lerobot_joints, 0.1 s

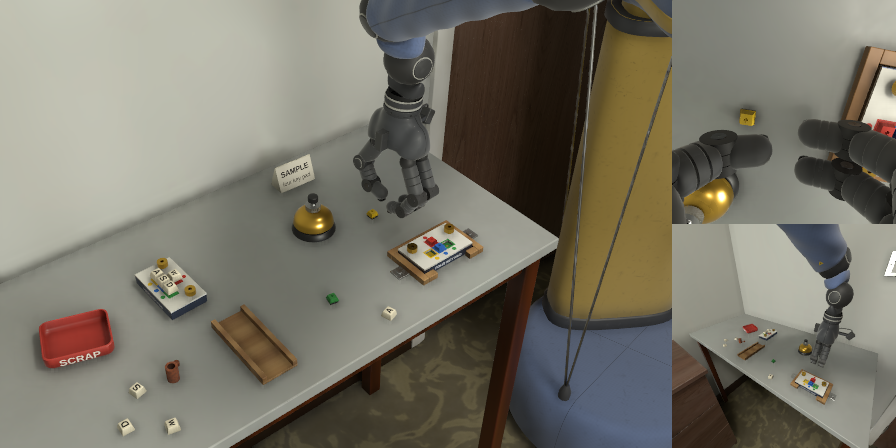R joints 94 29 126 133 59 -28 76, 205 -639 53, 5 -8 -100, 77 64 -1, 17, tips 0 -20 159, 15 19 160, -15 19 160. Torso joints 815. Camera 1293 -825 919, -77 7 -64, 9 100 0
{"j1.pos": 93.7, "j2.pos": 29.0, "j3.pos": 126.3, "j4.pos": 132.6, "j5.pos": 58.8, "j6.pos": -27.8, "j7.pos": 75.7, "grip.pos": 11, "thumb_x.pos": 0.0, "thumb_y.pos": -20.3, "thumb_z.pos": 158.7, "index_x.pos": 15.2, "index_y.pos": 19.2, "index_z.pos": 159.9, "middle_x.pos": -15.2, "middle_y.pos": 19.1, "middle_z.pos": 159.9, "t1.pos": 815.4}

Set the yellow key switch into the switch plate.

{"j1.pos": 93.2, "j2.pos": 32.7, "j3.pos": 126.6, "j4.pos": 131.3, "j5.pos": 58.7, "j6.pos": -29.3, "j7.pos": 86.0, "grip.pos": 11, "thumb_x.pos": 0.0, "thumb_y.pos": -20.3, "thumb_z.pos": 158.7, "index_x.pos": 15.2, "index_y.pos": 19.3, "index_z.pos": 159.8, "middle_x.pos": -15.2, "middle_y.pos": 19.2, "middle_z.pos": 159.8, "t1.pos": 815.2}
